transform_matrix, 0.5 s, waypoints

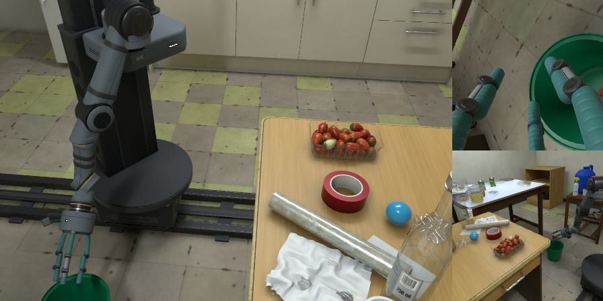R 333 -492 326, 49 -63 -60, -86 -46 -21, 62. Base. Camera 1167 -643 1386, -55 55 -63, 70 71 0
matrix: 0.144 -0.861 0.488 0.333 -0.620 -0.463 -0.634 -0.492 0.772 -0.211 -0.600 0.326; gripper: 0.062
base: 0.000 0.000 0.000

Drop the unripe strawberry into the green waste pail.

matrix: 0.377 -0.729 0.572 0.403 -0.530 -0.676 -0.512 -0.415 0.760 -0.110 -0.641 0.481; gripper: 0.100
